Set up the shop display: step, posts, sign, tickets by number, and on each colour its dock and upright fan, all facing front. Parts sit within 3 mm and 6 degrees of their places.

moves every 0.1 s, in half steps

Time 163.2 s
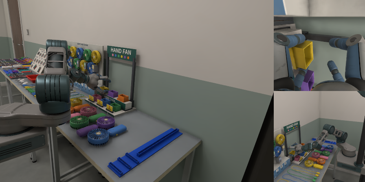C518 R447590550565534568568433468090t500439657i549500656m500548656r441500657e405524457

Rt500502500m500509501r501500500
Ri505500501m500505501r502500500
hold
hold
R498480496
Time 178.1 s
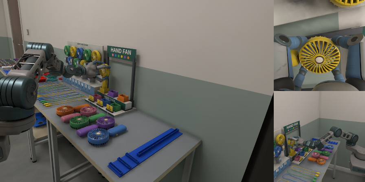C518 R445563549570505571562444444088t500448657i552500657m500555657r446500657e391528445

R494508495503500497500
R487510488507500493500
hold
R496508496
hold
hold
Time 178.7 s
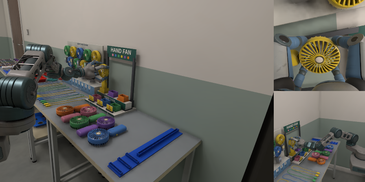C518 R443563547570500572559444442088t500448657i553500657m500555657r446500657e390531445

Rt500517497i473500494m500472494r528500494
Rt500501500i501500500m500501500r501500500
Rt500498500i502500500m500502500r498500500
Rt500496500i504500500m500504500r496500500
Rt500490500i508500500m500508500r490500500
Ri508500500m500508500r492500500
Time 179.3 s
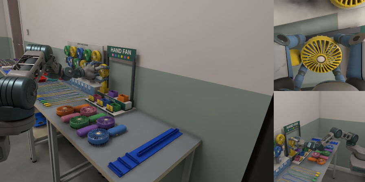C518 R443564547570501572560444443103t500440657i561500657m500562658r439500657e390531445

Rm500505500r495500500
Ri502500500m500501500r499500500
Rm500499500
Rt500500501i499500500
hold
Rm500499500
hold
R499498499501500499500
R498494496504500496500
